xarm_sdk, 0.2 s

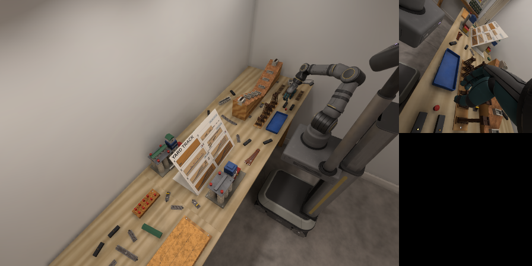R 315 -237 124, 0 1 -100, 38 92 1, 25, tips 13 20 105, 18 58 105, 3 58 105. Base. Camera 100 976 1091, 44 -49 -76, -80 -60 -8
arm.set_servo_cartesian([314.5, -237.0, 123.8, 179.2, -0.1, 157.5])
arm.set_gripper_position(263)
arm.move_thumb(12.8, 20.4, 104.8)
arm.move_index(17.9, 57.7, 105.1)
arm.move_middle(3.2, 58.2, 105.0)
base.move(0.0, 0.0, 0.0)

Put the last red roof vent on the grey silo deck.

arm.set_servo_cartesian([313.3, -260.0, 79.5, 180.0, 0.0, 155.5])
arm.move_thumb(12.9, 20.5, 104.9)
arm.move_index(17.9, 57.8, 105.0)
arm.move_middle(3.2, 57.7, 105.4)
base.move(0.0, 0.2, 0.0)
